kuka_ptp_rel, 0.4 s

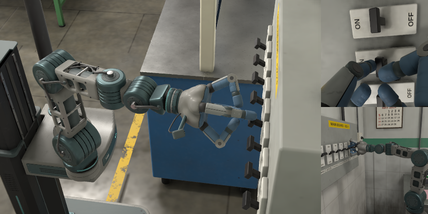R joints 61 -35 -12 102 -17 -1 -130, 644 -284 1352, 99 -16 1, 13 75 -65, 9, tips 0 -7 161, 21 0 124, 0 21 125, -21 0 124. Torso joints 538. Camera 632 -1087 2083, -17 73 -66, 98 19 -5

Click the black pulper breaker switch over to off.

PTP_REL {A1 1.43, A2 0.08, A3 -0.75, A4 1.87, A5 -1.56, A6 -1.11, A7 -0.42}
GRIP(0.0)
SET_thumb({thumb_x 0.0, thumb_y 3.6, thumb_z -1.9})
